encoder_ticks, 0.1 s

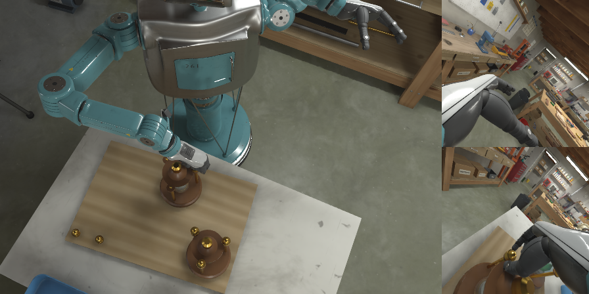R joints 116 42 -99 106 100 -52 4, 506 -84 168, 0 0 -100, 49 87 0, 16, tips 15 25 124, 15 69 125, 6 44 74. L joints 39 133 19 134 -102 93 3, 382 423 499, 96 22 -15, 25 -94 23, 96, tips 15 12 123, 21 -106 124, 4 -106 125. Torso joints 250. Camera 1025 -99 1437, -41 7 -91, 16 99 0
3371,2522,927,3259,3181,1457,2097,16,15,25,124,15,69,125,6,44,74,2487,3558,2267,3577,885,3109,2081,96,15,12,123,21,-106,124,4,-106,125,250

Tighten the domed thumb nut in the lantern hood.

3369,2523,929,3259,3182,1460,2093,15,14,25,124,16,68,125,6,44,74,2486,3558,2267,3577,885,3109,2082,96,15,12,123,21,-106,124,4,-106,125,250
